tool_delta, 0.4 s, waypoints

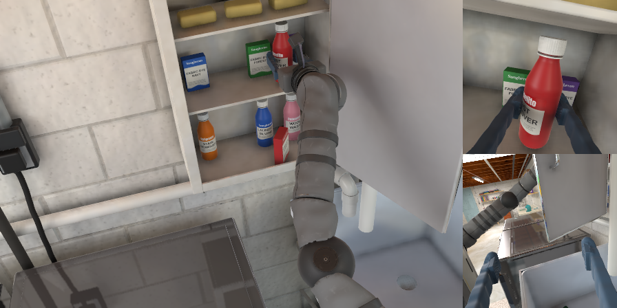R 595 718 689, -100 7 -2, -2 2 100, 124. L 71 516 1053, -24 11 97, 97 0 24, 41. Camera 816, -6 60 79, 99 11 0

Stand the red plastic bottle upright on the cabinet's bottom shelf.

R500499500 L487463414488500502491
